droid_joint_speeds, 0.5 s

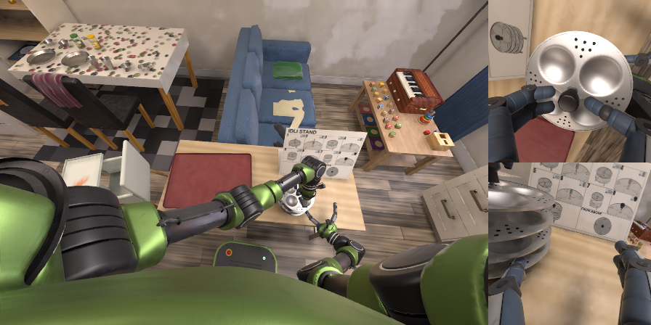R joints 61 -7 62 59 -91 -43, 400 -348 71, 95 12 -29, 21 -93 30, 126, tips 0 -75 146, 12 74 147, -12 74 147. L joints -49 35 46 25 -94 62, 439 -217 146, 20 5 -98, -95 -24 -21, 37, tips 0 28 129, 12 -27 131, -12 -27 130. Torso joints 798. Base. Camera 96 8 1006, 48 7 -87, 14 -99 0

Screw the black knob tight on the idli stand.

[0.00, 0.00, 0.00, 0.00, 0.00, 0.00, 0.00, 0.000, 0.000, 0.000, 0.000, 0.000, 0.000, 0.000, 0.000, 0.000, -0.02, -0.13, 0.23, -0.13, 0.73, 1.77, 0.70, 0.000, 0.000, 0.000, 0.000, 0.000, 0.000, 0.000, 0.000, 0.000, 0.000, 0.000, 0.000, 0.000]
